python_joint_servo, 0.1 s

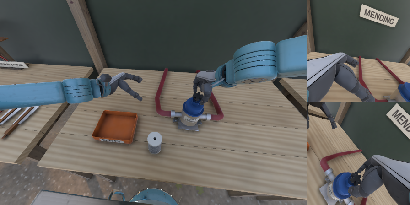R joints 136 37 -130 124 67 -49 81, 484 -132 198, 0 -1 -100, 97 25 0, 32, tips 15 14 124, 15 80 125, 6 44 74. L joints 88 62 -95 127 25 -34 129, 508 109 192, 16 -80 -57, -98 -20 0, 96, tips 15 12 123, 21 -106 124, 4 -106 125. Torso joints 290. Base. Camera 152 8 522, 65 7 -76, 11 -99 0
right.servo_j([2.379, 0.640, -2.265, 2.158, 1.174, -0.859, 1.417])
right.gripper.move(0.032)
right.move_thumb(0.015, 0.014, 0.124)
right.move_index(0.015, 0.080, 0.125)
right.move_middle(0.006, 0.044, 0.074)
left.servo_j([1.536, 1.079, -1.659, 2.211, 0.441, -0.595, 2.252])
left.gripper.move(0.096)
left.move_thumb(0.015, 0.012, 0.123)
left.move_index(0.021, -0.106, 0.124)
left.move_middle(0.004, -0.106, 0.125)
torso.move(0.290)
base.move(0.000, 0.000, 0.000)

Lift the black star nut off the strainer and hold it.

right.servo_j([2.302, 0.508, -2.142, 2.124, 1.222, -1.240, 1.893])
right.gripper.move(0.033)
right.move_thumb(0.016, 0.014, 0.124)
right.move_index(0.015, 0.079, 0.125)
left.servo_j([1.534, 1.080, -1.659, 2.210, 0.438, -0.592, 2.252])
